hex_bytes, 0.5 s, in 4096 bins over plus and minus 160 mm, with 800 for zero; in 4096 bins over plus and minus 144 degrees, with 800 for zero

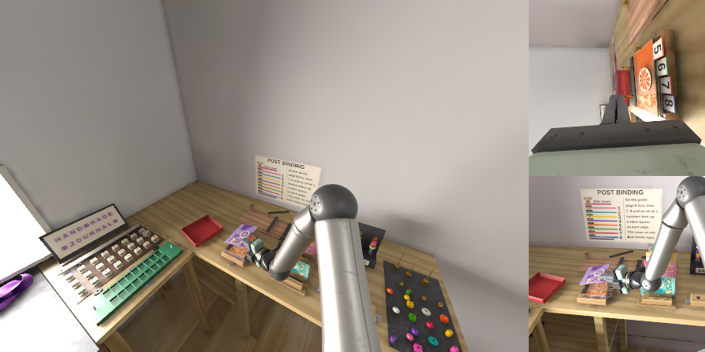R -88 627 572, -64 21 74, 20 97 -10, 2. Base. Camera 735, 0 46 89, 100 0 0

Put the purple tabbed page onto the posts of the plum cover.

7F68C581A8017FB7F5FFF800800800
